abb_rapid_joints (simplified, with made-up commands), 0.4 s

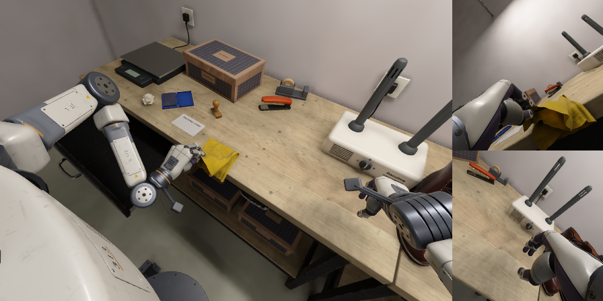R joints 117 71 -123 113 -116 48 -131, 566 -334 1032, 9 1 -100, 99 7 9, 34, tips 15 22 125, 24 71 125, 6 71 125, -10 40 66, -21 39 60. L joints 77 35 -137 129 -41 -112 121, 474 139 952, 85 0 -53, -53 0 -85, 0, tips 14 -39 125, 23 -49 125, 6 -50 126, -10 -43 56, -22 -42 51. Torso joints 721. Base. Camera 166 -186 1510, 52 37 -77, 61 -79 3
T_ROB_R: MoveAbsJ [117.0,71.1,-122.9,112.7,-115.5,47.6,-131.0], v10, fine, tool0;
T_ROB_R: g_MoveTo 33.5;
T_ROB_R: Set_thumb [14.7,22.4,124.7];
T_ROB_R: Set_index [23.9,70.8,125.4];
T_ROB_R: Set_middle [6.4,71.0,125.4];
T_ROB_R: Set_ring [-9.8,40.2,65.9];
T_ROB_R: Set_little [-21.4,39.4,59.5];
T_ROB_L: MoveAbsJ [76.7,34.8,-136.5,128.9,-40.8,-112.1,120.6], v10, fine, tool0;
T_ROB_L: g_MoveTo 0.0;
T_ROB_L: Set_thumb [14.2,-39.3,125.1];
T_ROB_L: Set_index [23.5,-49.2,125.4];
T_ROB_L: Set_middle [6.3,-49.9,126.0];
T_ROB_L: Set_ring [-10.2,-43.1,56.0];
T_ROB_L: Set_little [-21.9,-41.7,51.0];
Set_torso [721.2];
Set_base [0.0,0.0,0.0];

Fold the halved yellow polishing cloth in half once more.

T_ROB_R: MoveAbsJ [117.0,71.1,-122.9,112.7,-115.5,47.6,-131.1], v10, fine, tool0;
T_ROB_R: g_MoveTo 33.4;
T_ROB_R: Set_thumb [15.4,22.6,125.1];
T_ROB_R: Set_index [24.0,70.8,125.4];
T_ROB_R: Set_middle [5.9,71.2,125.2];
T_ROB_R: Set_ring [-9.9,40.3,65.2];
T_ROB_R: Set_little [-21.2,39.4,59.5];
T_ROB_L: MoveAbsJ [69.3,36.4,-132.8,124.5,-47.1,-109.9,119.3], v80, fine, tool0;
T_ROB_L: Set_thumb [15.7,-52.2,120.4];
T_ROB_L: Set_index [21.9,-44.0,123.4];
T_ROB_L: Set_middle [5.5,-43.8,122.7];
T_ROB_L: Set_ring [-10.4,-43.3,55.9];
T_ROB_L: Set_little [-21.5,-41.6,51.1];
